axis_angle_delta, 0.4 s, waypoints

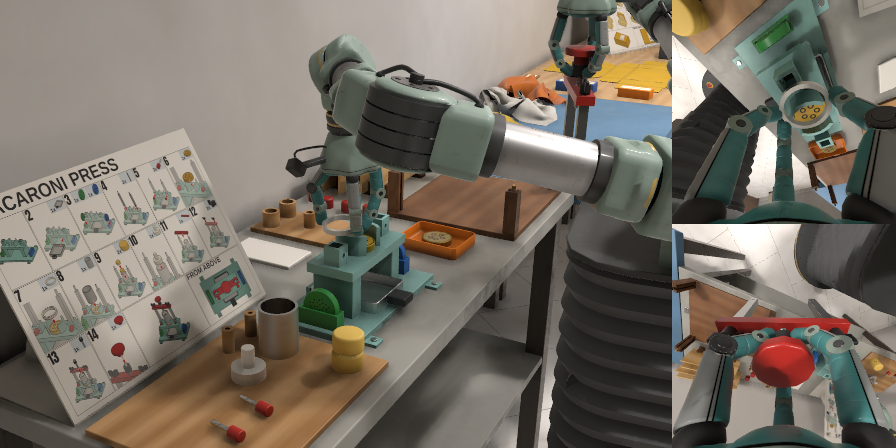R 275 -297 337, 0 0 -100, 24 97 0, 20, tips 0 -19 146, 16 8 145, -16 8 145. L 530 91 156, -6 -10 -99, 99 -13 -4, 38, tips 0 61 146, 9 -5 148, -9 -5 148. Base. Camera 102 1189 620, 36 -86 -37, -92 -39 0

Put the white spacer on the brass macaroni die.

right position: 0.0 0.0 0.2; gripper: 3.5; thumb: 0.2 3.8 -2.8; index: -3.9 -2.8 -4.2; middle: 3.6 -2.5 -3.5
left position: -0.9 -4.6 -0.3; rotation: -0.83 0.56 -0.02 2.2; gripper: 2.4; thumb: 0.0 -1.6 0.0; index: -0.6 1.0 -0.5; middle: 0.6 1.0 -0.5
base: 0.0 0.0 0.0
